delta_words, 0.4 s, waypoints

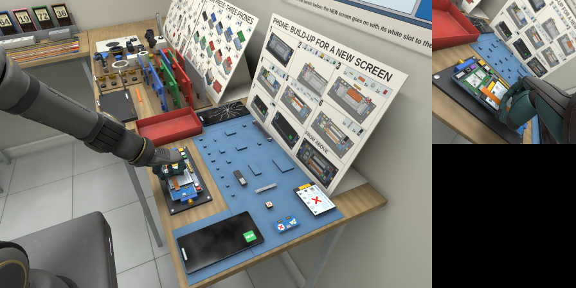R -130 486 428, 0 100 1, 95 0 31, 0, tips 15 33 89, 17 42 89, 5 38 53. Base. Camera 508, -3 66 75, 100 5 0

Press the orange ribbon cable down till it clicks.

R up 12 near 2 tipnear 1 open 5t500493502i498510502m500498509
